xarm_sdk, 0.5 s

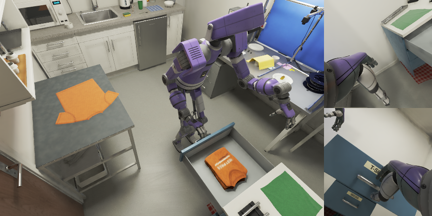R 340 -198 -16, 78 -1 -62, 62 -1 78, 44, tips 15 17 124, 21 76 126, 4 76 126, -13 76 122. L 565 213 129, 0 0 -100, -100 0 0, 96, tips 15 12 123, 21 -106 124, 4 -106 125, -13 -107 122. Base. Camera 713 -769 973, -57 35 -75, 52 85 0
right.set_servo_cartesian([339.6, -198.0, -16.3, 128.4, 0.0, 88.9])
right.set_gripper_position(386)
right.move_thumb(15.0, 17.3, 124.4)
right.move_index(21.2, 75.9, 125.9)
right.move_middle(3.9, 75.9, 125.5)
right.move_ring(-12.7, 76.3, 121.8)
left.set_servo_cartesian([565.3, 212.7, 129.2, -180.0, 0.0, -90.0])
left.set_gripper_position(850)
left.move_thumb(15.0, 12.0, 123.1)
left.move_index(21.1, -105.7, 124.2)
left.move_middle(4.0, -106.2, 125.3)
left.move_ring(-12.6, -106.9, 121.5)
base.move(0.0, 0.0, 0.0)

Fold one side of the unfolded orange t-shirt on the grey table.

right.set_servo_cartesian([311.6, -203.5, 31.7, 128.4, 0.0, 88.9])
right.set_gripper_position(382)
right.move_thumb(15.2, 17.3, 124.4)
right.move_index(21.1, 76.0, 125.9)
right.move_middle(3.9, 76.0, 125.5)
right.move_ring(-12.6, 76.4, 121.8)
